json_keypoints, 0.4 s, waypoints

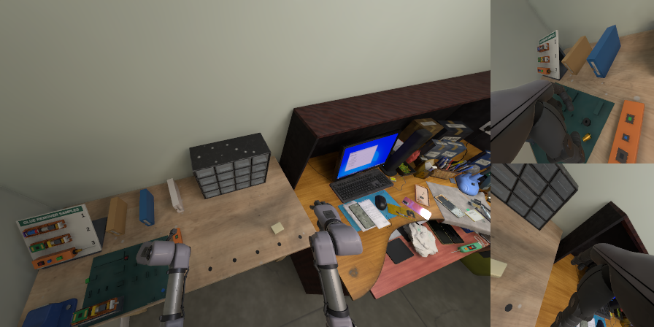R 445 -337 1108, 8 -22 -97, 100 -2 9, 96, tips 15 -12 123, 26 105 124, 5 106 125, -16 106 122, -40 102 103. L 408 363 992, 0 1 -100, -29 -96 -1, 22, tips 15 -21 108, 23 -72 110, 5 -43 74, -11 -40 66, -27 -37 59. Base. Camera 235 -7 1804, 61 -6 -79, -9 -100 0
{"right": {"points": [434.5, -310.6, 1224.2, 386.9, -335.8, 1102.3, 502.3, -338.5, 1112.9], "thumb": [15.1, -12.1, 123.0], "index": [25.9, 105.4, 124.4], "middle": [5.0, 106.3, 125.3], "ring": [-16.1, 106.2, 121.7], "little": [-39.7, 102.0, 103.2]}, "left": {"points": [407.5, 362.6, 1112.4, 401.4, 343.2, 992.2, 413.7, 383.5, 992.5], "thumb": [15.2, -20.7, 108.0], "index": [23.2, -72.3, 109.6], "middle": [5.0, -43.5, 74.2], "ring": [-11.3, -40.0, 66.0], "little": [-27.0, -37.3, 59.5]}, "base": [0.0, 0.0, 0.000]}

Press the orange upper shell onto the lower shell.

{"right": {"points": [434.5, -310.7, 1224.2, 386.9, -335.8, 1102.3, 502.4, -338.5, 1112.9], "thumb": [15.0, -12.0, 123.1], "ring": [-16.1, 106.2, 121.8]}, "left": {"points": [435.7, 333.9, 1073.3, 439.9, 309.6, 953.3, 431.2, 359.0, 953.4], "thumb": [15.3, -14.7, 108.0], "index": [23.2, -77.3, 109.6], "middle": [5.0, -43.5, 74.3], "ring": [-11.3, -40.0, 66.1], "little": [-27.3, -37.3, 58.9]}, "base": [0.1, -0.4, 0.000]}
